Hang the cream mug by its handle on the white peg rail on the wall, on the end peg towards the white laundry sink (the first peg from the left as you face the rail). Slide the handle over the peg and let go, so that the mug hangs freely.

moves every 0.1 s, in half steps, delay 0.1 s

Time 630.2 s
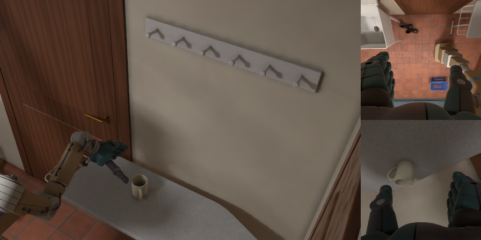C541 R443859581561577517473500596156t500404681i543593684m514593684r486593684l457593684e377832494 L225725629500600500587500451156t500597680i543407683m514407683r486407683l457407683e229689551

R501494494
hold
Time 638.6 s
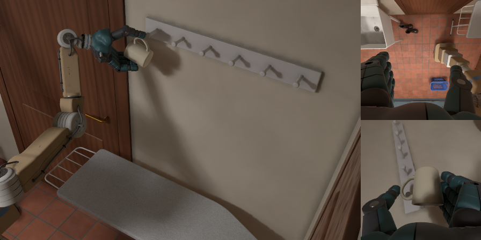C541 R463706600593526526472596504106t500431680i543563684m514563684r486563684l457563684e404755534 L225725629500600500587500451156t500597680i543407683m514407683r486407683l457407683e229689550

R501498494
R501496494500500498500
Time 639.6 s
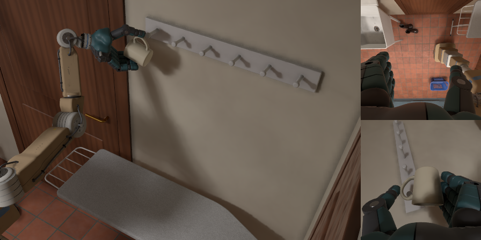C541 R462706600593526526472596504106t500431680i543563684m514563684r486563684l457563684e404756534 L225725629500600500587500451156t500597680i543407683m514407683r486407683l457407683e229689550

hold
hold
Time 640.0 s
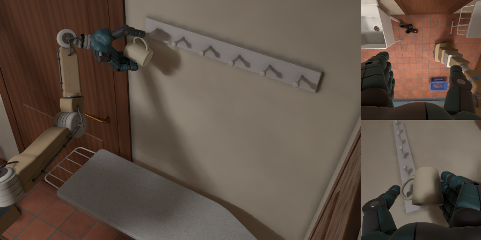C541 R463706601593526526472596504106t500431680i543563684m514563684r486563684l457563684e404755534 L225725629500600500587500451156t500597680i543407683m514407683r486407683l457407683e229689550

R511492520
R511492520
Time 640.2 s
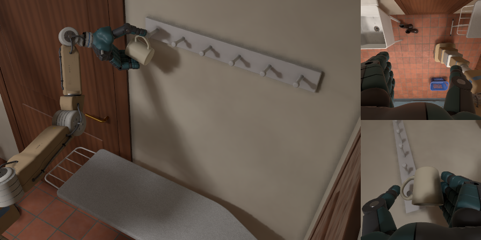C541 R464705604593526526472596504106t500431680i543563684m514563684r486563684l457563684e404752534 L225725629500600500587500451156t500597680i543407683m514407683r486407683l457407683e229689550

R513494520
R513496518500498498500
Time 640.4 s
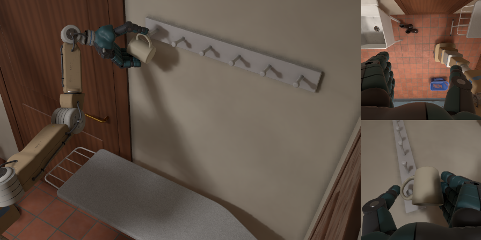C541 R466705607593526525472596504106t500431680i543563684m514563684r486563684l457563684e403750535 L225725629500600500587500451156t500597680i543407683m514407683r486407683l457407683e229689550

R513500516
R513500516
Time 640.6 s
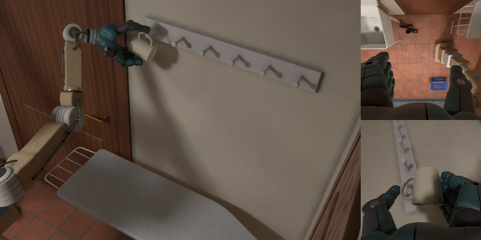C541 R467706610593526526473596503106t500431680i543563684m514563684r486563684l457563684e403748535 L225725629500600500587500451156t500597680i543407683m514407683r486407683l457407683e229689550

R513498516
R512498514
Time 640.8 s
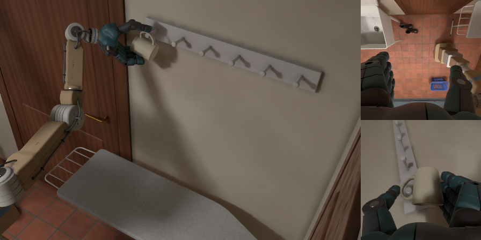C541 R469706612593526526473596503106t500431680i543563684m514563684r486563684l457563684e403746535 L225725629500600500587500451156t500597680i543407683m514407683r486407683l457407683e229689550

R510498515
R510498515
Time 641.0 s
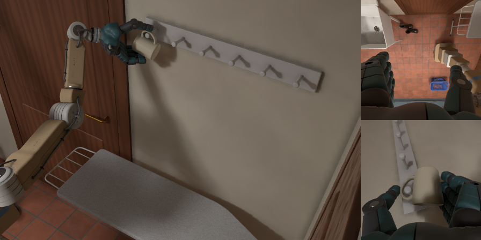C541 R470706614593526526473596503106t500431680i543563684m514563684r486563684l457563684e403745535 L225725629500600500587500451156t500597680i543407683m514407683r486407683l457407683e229689550

R510500513
R509500509
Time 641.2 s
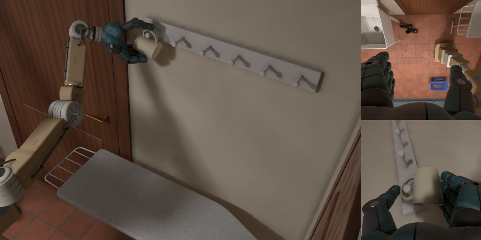C541 R471706617593526526473596503106t500431680i543563684m514563684r486563684l457563684e402741535 L225725629500600500587500451156t500597680i543407683m514407683r486407683l457407683e229689550

R506502501
R504504497
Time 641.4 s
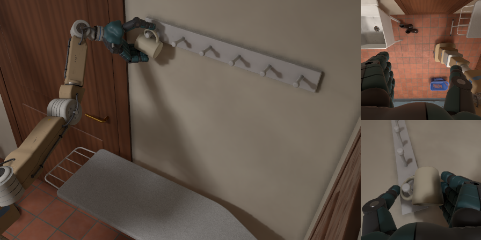C541 R472707618593526526473596503106t500431680i543563684m514563684r486563684l457563684e401740535 L225725629500600500587500451156t500597680i543407683m514407683r486407683l457407683e229689550

R501502494
R499500492
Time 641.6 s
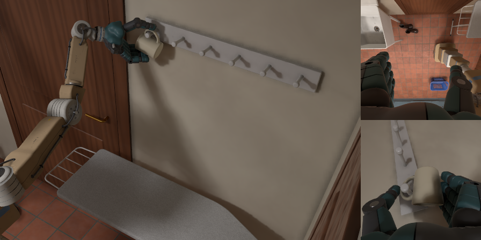C541 R472708618593525526473596503106t500431680i543563684m514563684r486563684l457563684e401741535 L225725629500600500587500451156t500597680i543407683m514407683r486407683l457407683e229689550

hold
hold
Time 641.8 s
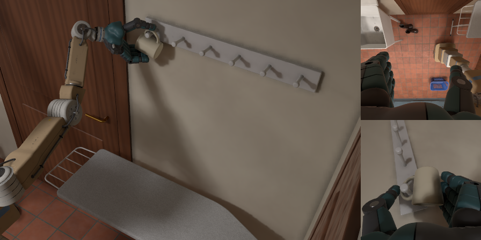C541 R472708618593525526473596503106t500431680i543563684m514563684r486563684l457563684e401741535 L225725629500600500587500451156t500597680i543407683m514407683r486407683l457407683e229689550

R501498492
hold
hold
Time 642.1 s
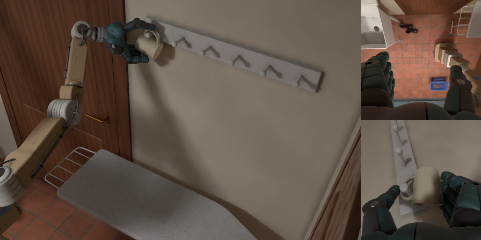C541 R472708618593526526473596503106t500431680i543563684m514563684r486563684l457563684e401741535 L225725629500600500587500451156t500597680i543407683m514407683r486407683l457407683e229689550

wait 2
R500496490
hold
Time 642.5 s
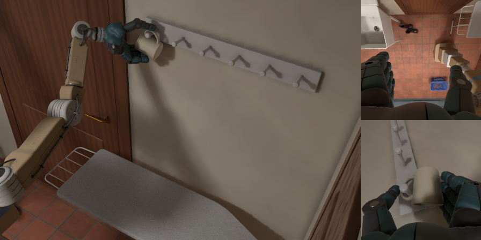C541 R472708618593525526473596503106t500431680i543563684m514563684r486563684l457563684e402741535 L225725629500600500587500451156t500597680i543407683m514407683r486407683l457407683e229689550

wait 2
R501498492t500512501i500495500m500495500r500495500l500495500
Rt500501500i500501500m500501500r500501500l500501500
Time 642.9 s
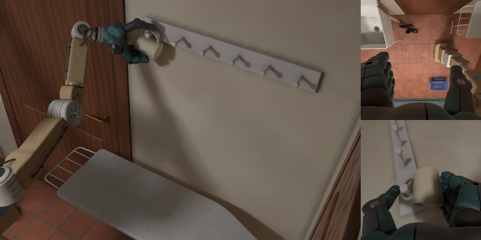C541 R472708618593526526473596503106t500431680i543563684m514563684r486563684l457563684e402742535 L225725629500600500587500451156t500597680i543407683m514407683r486407683l457407683e229689550

Rt500499500
Rt500498500i500501500m500501500r500501500l500501500
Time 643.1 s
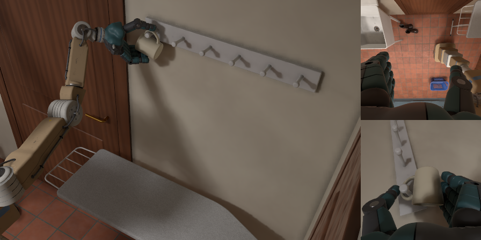C541 R472708618593526526473596503109t500430680i543565684m514565684r486565684l457565684e402742535 L225725629500600500587500451156t500597680i543407683m514407683r486407683l457407683e229689550

Rt500498500i500501500m500501500r500501500l500501500
Rt500497500i500502500m500502500r500502500l500502500
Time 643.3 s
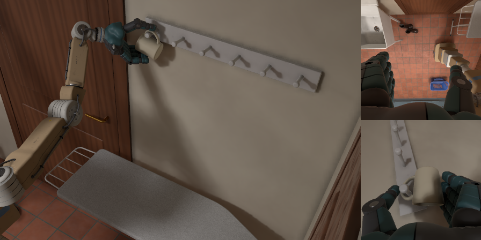C541 R472708618593525526473596503110t500429680i543565684m514565684r486565684l457565684e402742535 L225725629500600500587500451156t500597680i543407683m514407683r486407683l457407683e229689550

Rt500491500i500509500m500510500r500510500l500509500
Rt500487500i500513500m500516500r500516500l500513500
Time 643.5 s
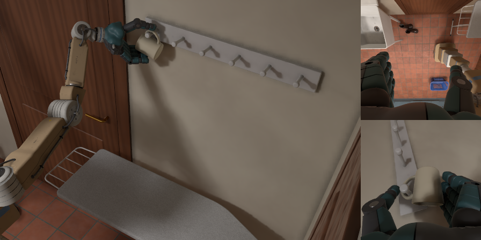C541 R472708618593525526473596503113t500428680i543567684m514567684r486567684l457567684e402742535 L225725629500600500587500451156t500597680i543407683m514407683r486407683l457407683e229689550

Rt500484500r500513500
Rt500488500i500511500m500511500r500511500l500511500
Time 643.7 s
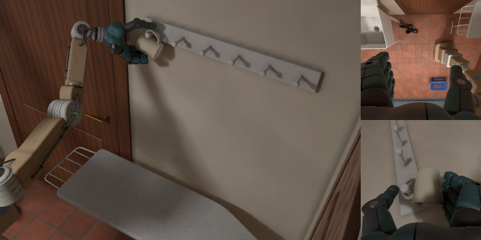C541 R472708618593525526473596503129t500421680i543576684m514576684r486576684l457576684e402742535 L225725629500600500587500451156t500597680i543407683m514407683r486407683l457407683e229689550

Rt500493500i500507500m500508500r500508500l500507500
Ri500505500m500505500r500505500l500505500
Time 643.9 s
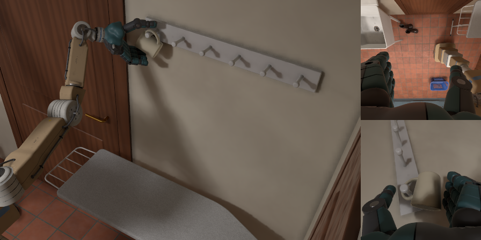C541 R472708618593525526473596503143t500413680i543582684m514582684r486582684l457582684e402742535 L225725629500600500587500451156t500597680i543407683m514407683r486407683l457407683e229689550

hold
hold
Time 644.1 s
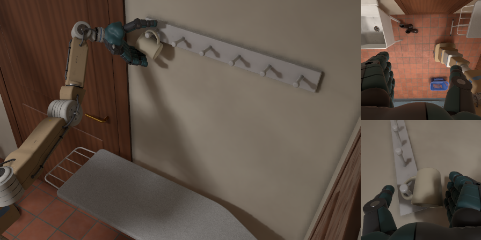C541 R472708618593525526473596503147t500412680i543585684m514585684r486585684l457585684e402742535 L225725629500600500587500451156t500597680i543407683m514407683r486407683l457407683e229689550

R493496493t500495500i500505500m500505500r500505500l500505500
R481494493t500494501i500508500m500508500r500508500l500508500
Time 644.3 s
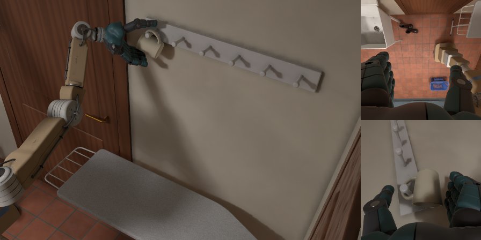C541 R472708618593525526473596503149t500411680i543585684m514585684r486585684l457585684e401742535 L225725629500600500587500451156t500597680i543407683m514407683r486407683l457407683e229689550

R462490492500500498500
R446486491499500496500t500496500
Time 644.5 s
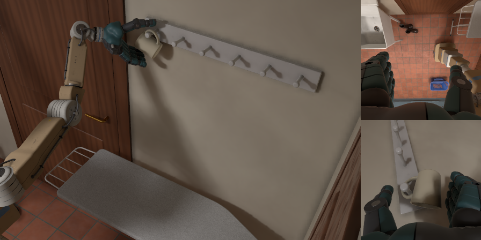C541 R470707618593525526473596503156t500408680i543590684m514590684r486590684l457590684e401742535 L225725629500600500587500451156t500597680i543407683m514407683r486407683l457407683e229689550

R434486490501500496500
R425486488501500496500
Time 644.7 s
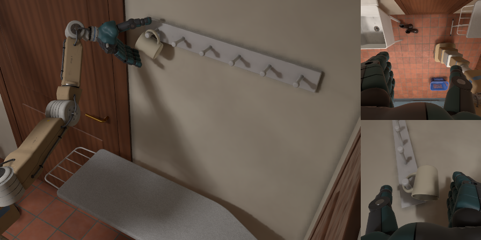C541 R462706618593524527475597503156t500404681i543593683m514593683r486593683l457593683e397745537 L225725629500600500587500451156t500597680i543407683m514407683r486407683l457407683e229689550

R424488484
R426490482502500498500
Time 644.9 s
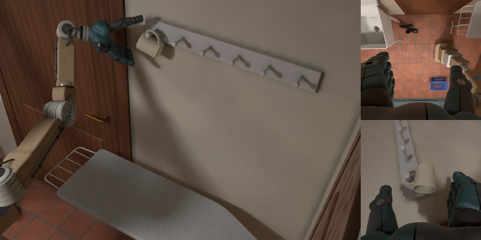C541 R454705617594522527476597503156t500404680i543593684m514593684r486593684l457593684e393747538 L225725629500600500587500451156t500597680i543407683m514407683r486407683l457407683e229689550

R428492479
R434498480
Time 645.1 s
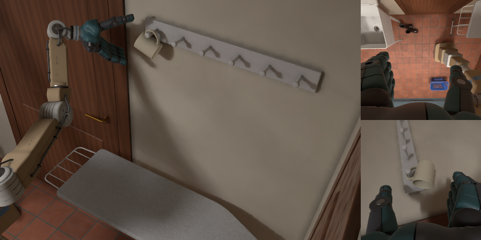C541 R445704615594521528477597504156t500404680i543593684m514593684r486593684l457593684e389749539 L225725629500600500587500451156t500597680i543407683m514407683r486407683l457407683e229689550

R443498483500502502500
R453500487
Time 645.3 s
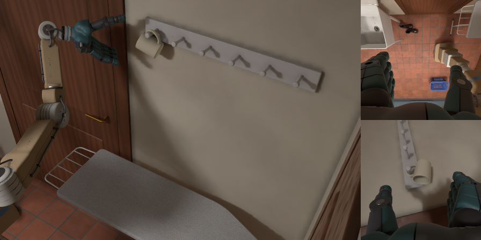C541 R438704614594521528477597504156t500404680i543593684m514593684r486593684l457593684e385751540 L225725629500600500587500451156t500597680i543407683m514407683r486407683l457407683e229689550

R470500491
hold
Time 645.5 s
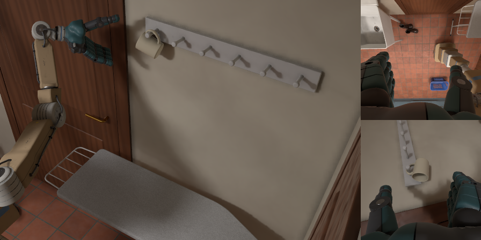C541 R433704613594522527476597504156t500404680i543593684m514593684r486593684l457593684e383751540 L225725629500600500587500451156t500597680i543407683m514407683r486407683l457407683e229688550

R501500494
R503498493
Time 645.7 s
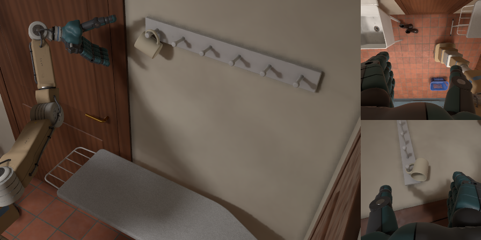C541 R432704613594522527476597504156t500404680i543593684m514593684r486593684l457593684e382751540 L225725629500600500587500451156t500597680i543407683m514407683r486407683l457407683e229688550

hold
hold
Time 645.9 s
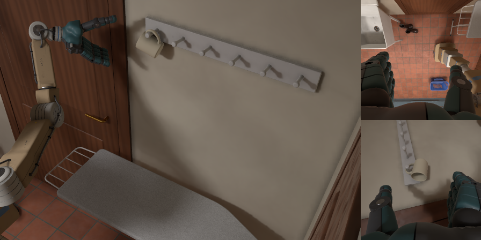C541 R433705613594522527476597504156t500404680i543593684m514593684r486593684l457593684e382751540 L225725629500600500587500451156t500597680i543407683m514407683r486407683l457407683e229688550

hold
R499496496
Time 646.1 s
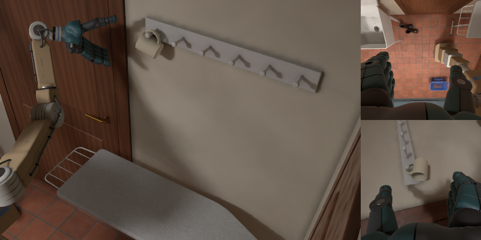C541 R433704613594522527476597504156t500404680i543593684m514593684r486593684l457593684e382751540 L225725629500600500587500451156t500597680i543407683m514407683r486407683l457407683e229689550

hold
hold
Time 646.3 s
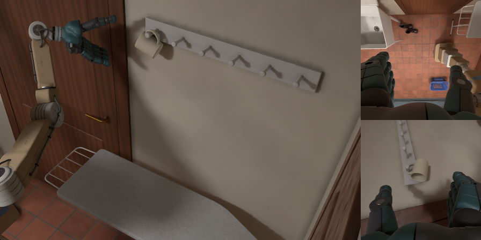C541 R432704613594522527476597504156t500404680i543593684m514593684r486593684l457593684e382751540 L225725629500600500587500451156t500597680i543407683m514407683r486407683l457407683e229689550

hold
hold
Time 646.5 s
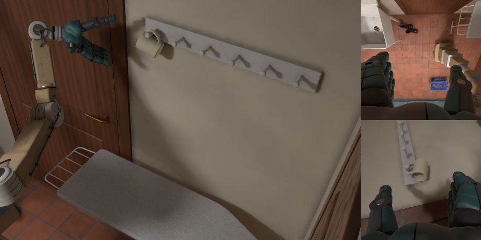C541 R432704613594522527476597504156t500404680i543593684m514593684r486593684l457593684e382751540 L225725629500600500587500451156t500597680i543407683m514407683r486407683l457407683e229689550

hold
hold
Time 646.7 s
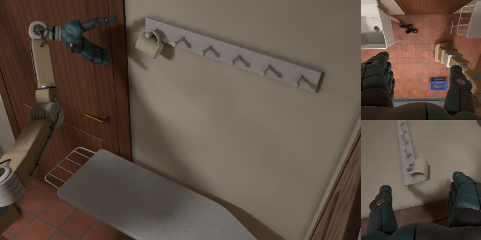C541 R433704613594522527476597504156t500404680i543593684m514593684r486593684l457593684e382751540 L225725629500600500587500451156t500597680i543407683m514407683r486407683l457407683e229688550

hold
hold
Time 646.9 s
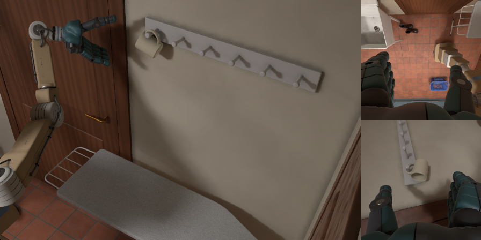C541 R433704613594522527476597504156t500404680i543593684m514593684r486593684l457593684e382751540 L225725629500600500587500451156t500597680i543407683m514407683r486407683l457407683e229688550

hold
hold
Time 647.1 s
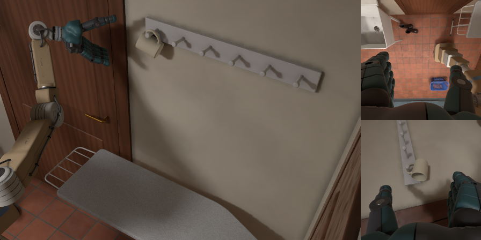C541 R432704613594522527476597504156t500404680i543593684m514593684r486593684l457593684e382751540 L225725629500600500587500451156t500597680i543407683m514407683r486407683l457407683e229688550

hold
hold
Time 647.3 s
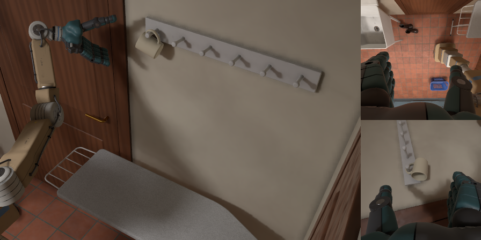C541 R432704613594522527476597504156t500404680i543593684m514593684r486593684l457593684e382751540 L225725629500600500587500451156t500597680i543407683m514407683r486407683l457407683e229688550

hold
hold
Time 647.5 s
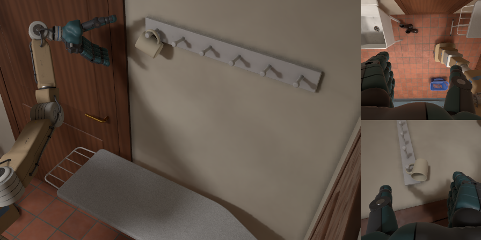C541 R432704613594522527476597504156t500404680i543593684m514593684r486593684l457593684e382751540 L225725629500600500587500451156t500597680i543407683m514407683r486407683l457407683e229688550

hold
hold
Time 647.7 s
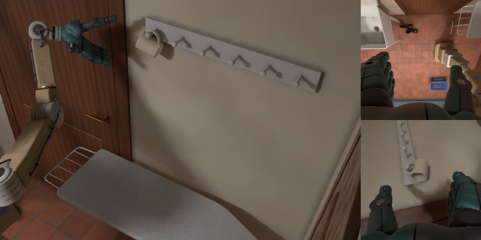C541 R432704613594522527476597504156t500404680i543593684m514593684r486593684l457593684e382751540 L225725629500600500587500451156t500597680i543407683m514407683r486407683l457407683e229688550

hold
hold
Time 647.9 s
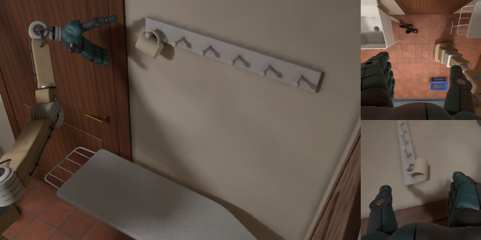C541 R432704613594522527476597504156t500404680i543593684m514593684r486593684l457593684e382751540 L225725629500600500587500451156t500597680i543407683m514407683r486407683l457407683e229688550

hold
hold
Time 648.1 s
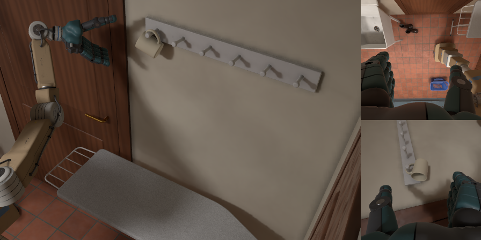C541 R432704613594522527476597504156t500404680i543593684m514593684r486593684l457593684e382751540 L225725629500600500587500451156t500597680i543407683m514407683r486407683l457407683e229688550

hold
hold
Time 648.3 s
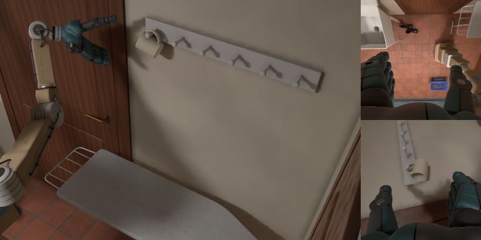C541 R432704613594522527476597504156t500404680i543593684m514593684r486593684l457593684e382751540 L225725629500600500587500451156t500597680i543407683m514407683r486407683l457407683e229688550

hold
hold
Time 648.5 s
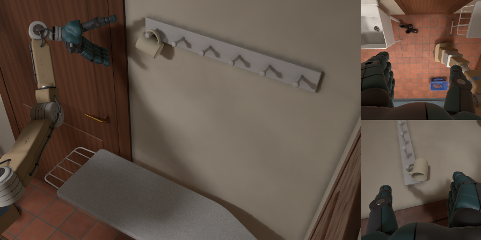C541 R432704613594522527476597504156t500404680i543593684m514593684r486593684l457593684e382751540 L225725629500600500587500451156t500597680i543407683m514407683r486407683l457407683e229688550

hold
hold
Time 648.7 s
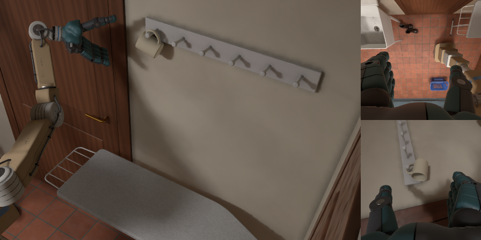C541 R432704613594522527476597504156t500404680i543593684m514593684r486593684l457593684e382751540 L225725629500600500587500451156t500597680i543407683m514407683r486407683l457407683e229688550

hold
hold
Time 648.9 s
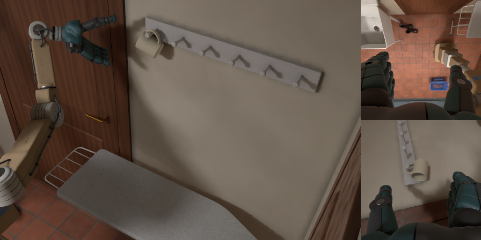C541 R432704613594522527476597504156t500404680i543593684m514593684r486593684l457593684e382751540 L225725629500600500587500451156t500597680i543407683m514407683r486407683l457407683e229688550

hold
hold
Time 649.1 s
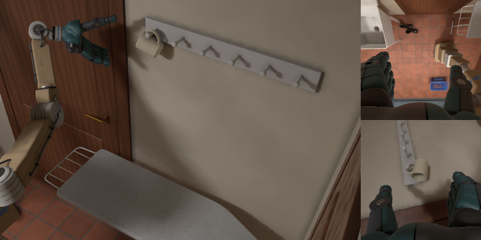C541 R432704613594522527476597504156t500404680i543593684m514593684r486593684l457593684e382751540 L225725629500600500587500451156t500597680i543407683m514407683r486407683l457407683e229688550

hold
hold
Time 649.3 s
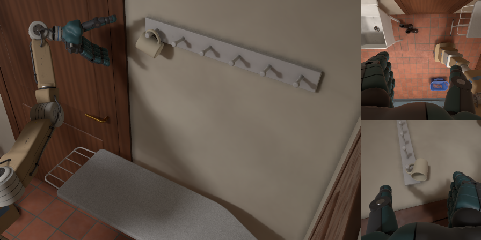C541 R432704613594522527476597504156t500404680i543593684m514593684r486593684l457593684e382751540 L225725629500600500587500451156t500597680i543407683m514407683r486407683l457407683e229688550

done
